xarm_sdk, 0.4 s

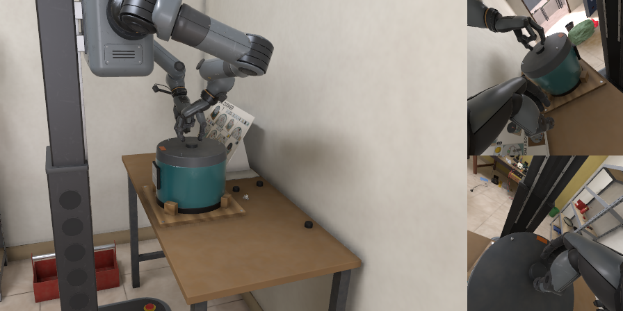R 295 69 251, 1 -1 -100, -96 27 -1, 42, tips 16 18 124, 26 76 125, 6 76 125, -13 40 66. L 331 330 203, 0 0 -100, -17 99 0, 22, tips 17 -28 123, 25 -66 124, 6 -66 124, -13 -41 67. Base. Camera -116 -1300 682, 36 87 -33, 93 -37 5
right.set_servo_cartesian([294.7, 68.6, 250.5, -179.2, -0.5, -105.6])
right.set_gripper_position(373)
right.move_thumb(16.3, 17.5, 123.9)
right.move_index(26.2, 75.9, 125.0)
right.move_middle(5.6, 76.3, 125.2)
right.move_ring(-13.1, 40.2, 66.1)
left.set_servo_cartesian([331.3, 330.1, 203.2, 179.9, 0.0, -170.4])
left.set_gripper_position(196)
left.move_thumb(16.8, -27.5, 123.0)
left.move_index(25.3, -66.2, 124.4)
left.move_middle(5.6, -66.1, 124.1)
left.move_ring(-13.1, -40.5, 66.6)
base.move(0.0, 0.0, 0.0)

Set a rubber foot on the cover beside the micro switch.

right.set_servo_cartesian([294.2, 68.4, 264.4, -179.7, 0.4, -105.6])
right.set_gripper_position(371)
right.move_thumb(16.3, 16.9, 123.9)
right.move_index(25.8, 76.5, 125.0)
right.move_middle(5.6, 76.2, 125.3)
right.move_ring(-13.1, 40.1, 66.5)
left.set_servo_cartesian([331.1, 330.0, 203.3, 179.9, 0.0, -170.4])
left.set_gripper_position(198)
left.move_thumb(16.9, -27.9, 123.1)
left.move_index(25.2, -66.4, 124.0)
left.move_middle(5.6, -66.2, 124.1)
left.move_ring(-13.2, -40.5, 66.7)
base.move(0.1, 0.0, 0.0)
